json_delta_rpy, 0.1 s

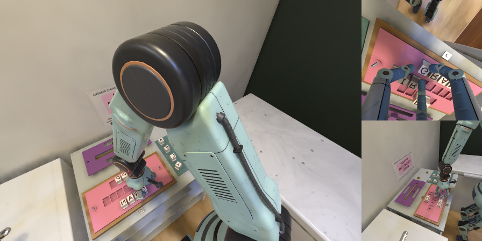R 315 165 885, 0 0 -100, -4 100 0, 34, tips 0 -25 147, 22 13 147, -22 12 146. Base. Camera 37 165 1544, 56 -39 -73, -57 -82 0

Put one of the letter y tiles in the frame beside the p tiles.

{"arm": {"position": {"x": 1.9, "y": -22.2, "z": 3.0}, "rotation": {"roll": 0.0, "pitch": 0.0, "yaw": 5.8}, "grip": 0.27}}
